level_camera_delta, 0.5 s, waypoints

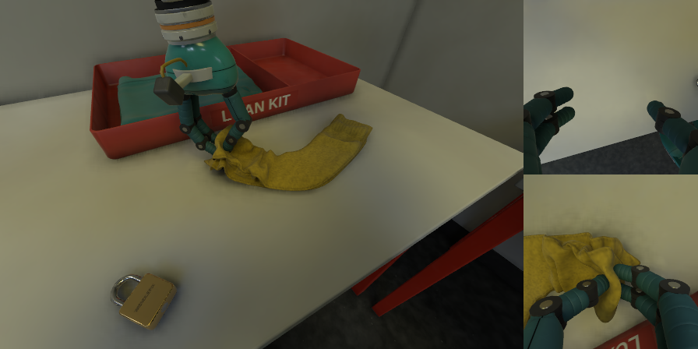R -64 207 277, 10 99 -1, -97 10 20, 2, tips 0 -9 143, 12 10 145, -12 10 145. L -371 58 20, -2 98 18, 99 -1 15, 78, tips 0 48 146, 12 -47 147, -12 -47 147. Base. Head -40 45. Camera 1046, 0 71 71, 100 0 0

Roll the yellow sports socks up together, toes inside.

R456488495498491484498t500510495i500490496m500491496 L500501500500500500501t500500500i500500500m500500500 B499499500 E502500
